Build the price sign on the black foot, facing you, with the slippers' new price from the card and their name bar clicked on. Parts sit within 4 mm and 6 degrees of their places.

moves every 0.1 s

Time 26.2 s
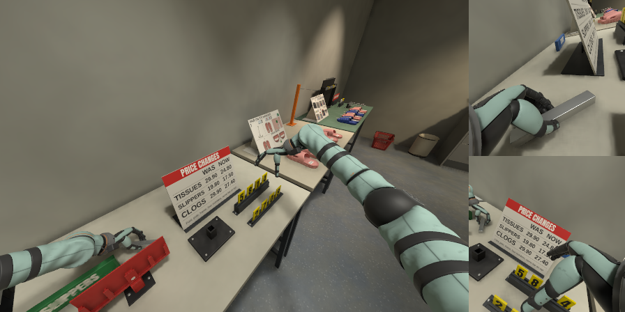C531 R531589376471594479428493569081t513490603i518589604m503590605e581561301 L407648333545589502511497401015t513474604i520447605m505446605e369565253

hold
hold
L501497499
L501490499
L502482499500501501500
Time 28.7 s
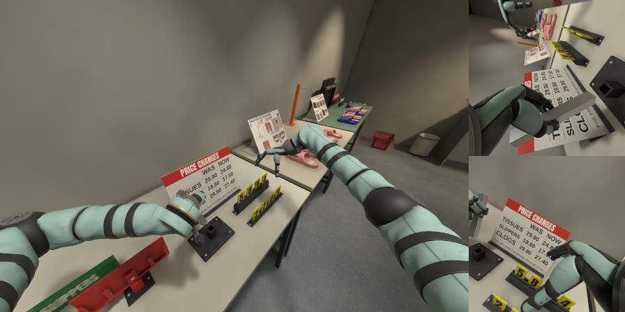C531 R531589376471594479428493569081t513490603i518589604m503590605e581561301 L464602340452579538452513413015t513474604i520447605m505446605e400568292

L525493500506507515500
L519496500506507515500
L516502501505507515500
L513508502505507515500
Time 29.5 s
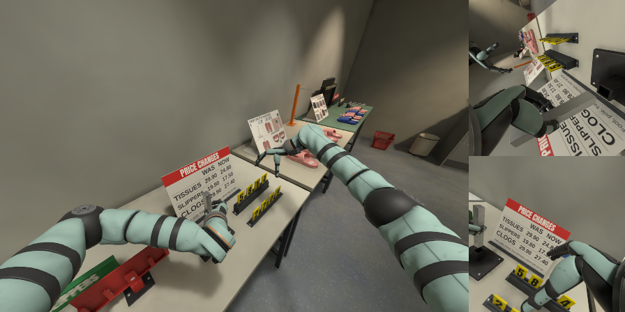C531 R531589376471593479428493569081t513490603i518589604m503590605e581561301 L476609342434548558434501425015t513474604i520447605m505446605e417573299

L499508498501502503500
L499501499
hold
hold
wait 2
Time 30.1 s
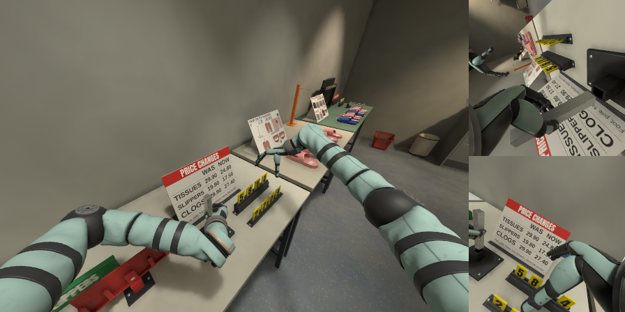C531 R531589376471593479428493569081t513490603i518589604m503590605e581561301 L476611342434545560433500426015t513474604i520447605m505446605e417572299

L499499498
L498499498
hold
hold
hold
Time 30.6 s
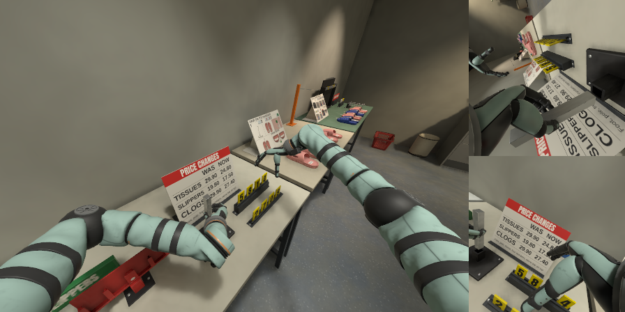C531 R531589376471593479428493569081t513490603i518589604m503590605e581561301 L476611342434545560433500426015t513474604i520447605m505446605e417572299

L500501499500500499500i498509497
L500504499
L499506498500499499500
L499505498500499498500
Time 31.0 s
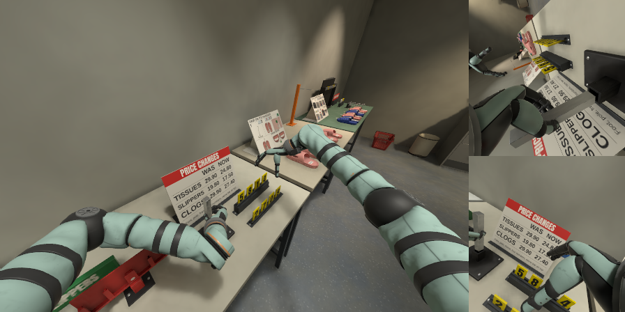C531 R531589376471593479428493569081t513490603i518589604m503590605e581561301 L476614342434547559433501425015t513474604i519447605m505446605e417574298

L500504498
L500504499
L500504499
L499504498
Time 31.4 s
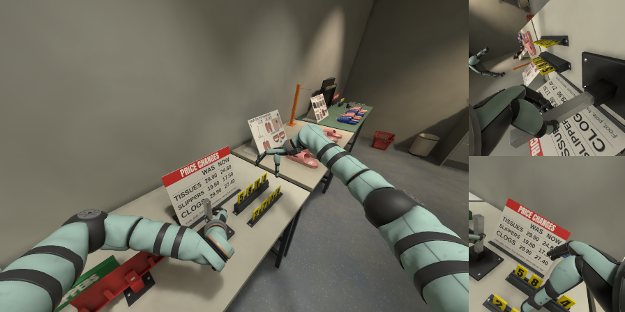C531 R531589376471593479428493569081t513490603i518589604m503590605e581561301 L476616342435547559433502425015t513474604i519447605m505446605e417575298

hold
L500499499
hold
hold
L499504499
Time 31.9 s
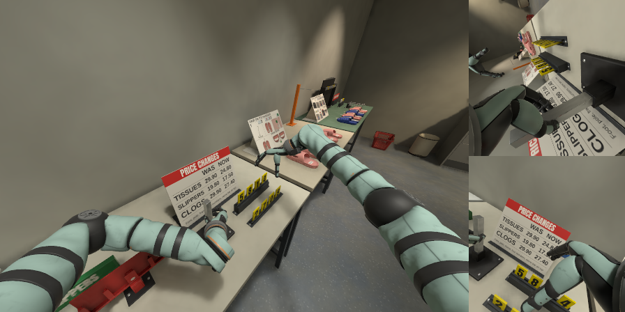C531 R531589376471593479428493569081t513490603i518589604m503590605e581561301 L476617342435547559433502425015t513474604i519447605m505446605e417576298

L499509499
L500512499
L500513499e504502501
L499513498
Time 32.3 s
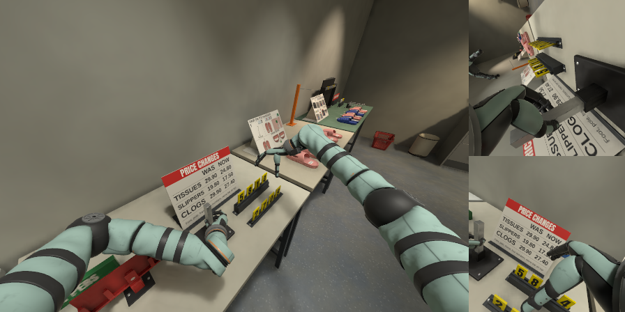C531 R531589376471594479428493569081t513490603i518589604m503590605e581561301 L476623342435547559433502425015t512474604i519447605m505446605e419577298

L500511498
L500508499
L499506499
hold
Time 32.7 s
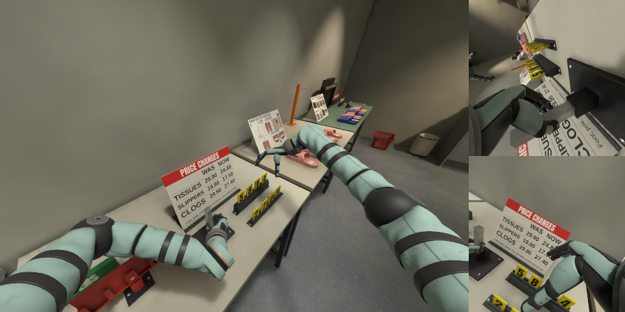C531 R531589376471593479428493569081t513490603i518589604m503590605e581561301 L476627342435547559433502425015t512474604i519447605m505446605e419579297

hold
Lt501489497i500506498m500505498
Lt500496499i500502499m500502499
Lt500501500i500499500m500499500
Lt500501500m500499500
Lt500502500i500498500m500498500
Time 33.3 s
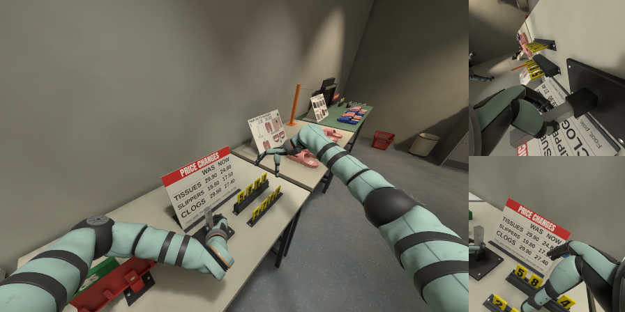C531 R531589376471593479428493569081t513490603i518589604m503590605e581561301 L476627342435547559433502425018t512476604i520445605m505445605e419579297

Lt500502500i500498500m500498500
Lt500506500i500494500m500494500
Lt501507500i500493500m500494500
hold
